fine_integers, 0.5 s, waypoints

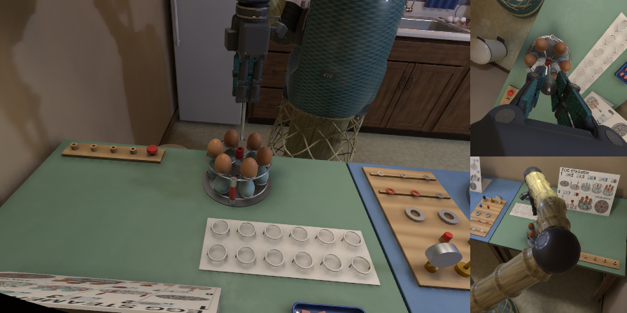R 678 -136 280, 0 0 -100, 80 61 0, 22. Base. Camera 1211 59 541, -73 -28 -62, -41 91 6
67806,-13607,28034,-13926,-28109,-48,2164,0,0,0

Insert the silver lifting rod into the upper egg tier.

67696,-13751,19169,-13928,-28108,-48,32,18,3,-1
